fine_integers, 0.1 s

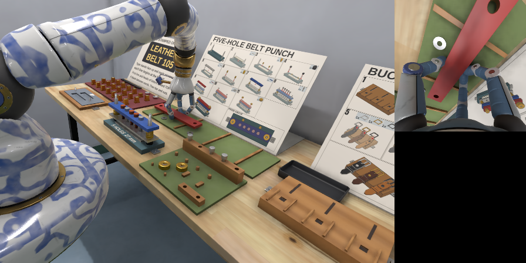R 614 201 24, 0 1 -100, 100 0 0, 26, tips 0 -37 146, 6 12 141, -5 12 140. Base. Camera 29 -448 386, 66 61 -44, 71 -69 10
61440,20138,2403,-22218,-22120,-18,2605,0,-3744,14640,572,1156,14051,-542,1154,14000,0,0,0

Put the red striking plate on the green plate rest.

61453,20149,2471,-22201,-22110,-9,1090,0,-1044,13640,-1028,-144,12751,958,-146,12799,16,-13,0
